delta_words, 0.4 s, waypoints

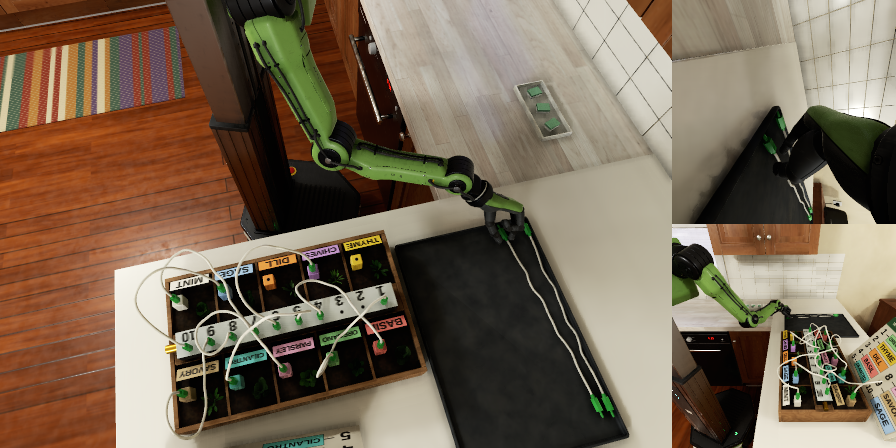R 389 987 432, 20 75 -63, 96 -4 26, 6, tips 15 32 124, 16 63 126, 7 43 74, -10 40 66. Base. Camera 1934, -2 90 43, 100 2 0

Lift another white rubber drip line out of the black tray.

R right 8 down 12 away 1 tipaway 0 open 1t500500500i500500500m500500500r500500499 B500500500
